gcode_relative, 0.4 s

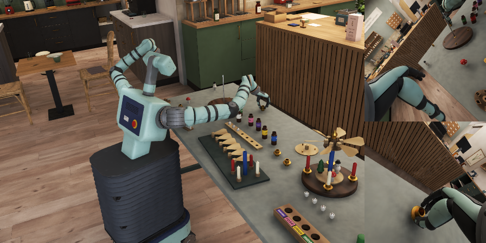R 777 -254 30, 0 1 -100, 81 -59 0, 21, tips 13 21 104, 18 58 105, 4 49 105. L 503 378 223, 0 0 -100, -91 42 0, 81, tips 13 10 103, 18 -89 104, 3 -90 105. Base. Camera -691 -1504 928, 50 74 -45, 79 -60 -10

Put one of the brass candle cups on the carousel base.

T1 G91 G1 X0.0 Y0.0 Z0.0 A0.0 B0.0 C0.0 S16.7
T1 M100 (thumb) 0.4 4.2 -0.4
T1 M100 (index) 0.0 -2.2 -0.5
T1 M100 (middle) 0.0 -0.5 -0.5
